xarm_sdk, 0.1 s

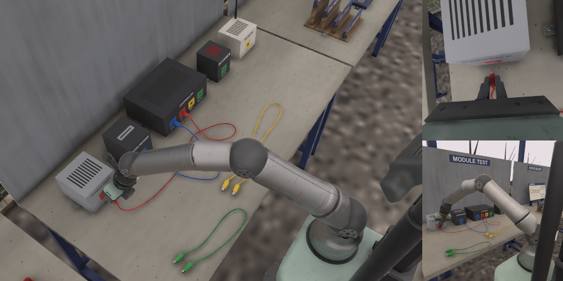R 696 293 57, 35 23 -91, -1 -97 -25, 12. Camera 73 654 1217, 34 -51 -79, -83 -56 1
arm.set_servo_cartesian([695.8, 292.8, 56.5, -164.7, -19.7, -5.8])
arm.set_gripper_position(89)

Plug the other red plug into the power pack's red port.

arm.set_servo_cartesian([699.2, 291.5, 56.5, -164.7, -19.7, -5.8])
arm.set_gripper_position(20)
